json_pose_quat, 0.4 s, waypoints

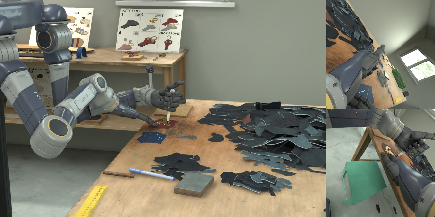R 388 83 -19, 7 7 -100, 70 71 10, 29, tips 55 104 74, 27 143 96, 4 153 102, -17 145 98, -40 123 85. L 521 89 122, 8 -98 16, -100 -8 3, 0, tips 66 -94 80, 23 -47 59, 5 -44 53, -12 -42 47, -29 -42 45. Base. Camera 851 -1585 532, -19 95 -25, 98 20 0
{"right": {"position": [0.388, 0.083, -0.019], "rotation": [0.020, 0.377, 0.925, 0.045], "gripper": 0.029, "thumb": [0.055, 0.104, 0.074], "index": [0.027, 0.143, 0.096], "middle": [0.004, 0.153, 0.102], "ring": [-0.017, 0.145, 0.098], "little": [-0.040, 0.123, 0.085]}, "left": {"position": [0.521, 0.089, 0.122], "rotation": [0.524, 0.484, -0.434, 0.551], "gripper": 0.000, "thumb": [0.066, -0.094, 0.080], "index": [0.023, -0.047, 0.059], "middle": [0.005, -0.044, 0.053], "ring": [-0.012, -0.042, 0.047], "little": [-0.029, -0.042, 0.045]}, "base": [0.000, 0.000, 0.000]}

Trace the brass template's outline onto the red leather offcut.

{"right": {"position": [0.392, 0.088, -0.017], "rotation": [0.011, 0.378, 0.925, 0.027], "gripper": 0.023, "index": [0.027, 0.144, 0.097], "middle": [0.005, 0.141, 0.114], "ring": [-0.018, 0.145, 0.098], "little": [-0.040, 0.122, 0.086]}, "left": {"position": [0.521, 0.090, 0.128], "thumb": [0.064, -0.095, 0.080], "index": [0.023, -0.048, 0.056], "middle": [0.005, -0.046, 0.053], "ring": [-0.012, -0.044, 0.046], "little": [-0.030, -0.043, 0.045]}}
